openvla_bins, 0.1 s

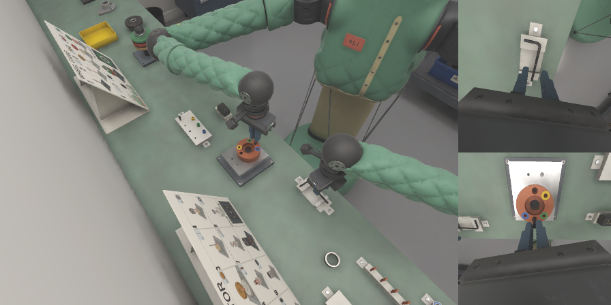R 84 -52 841, 7 52 85, -76 -52 39, 8. L 279 108 794, 8 52 85, 85 -48 22, 25. Base. Camera 809, -7 -52 -85

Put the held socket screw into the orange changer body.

128 129 129 128 128 128 1 128 128 128 128 128 128 59 128 128 128
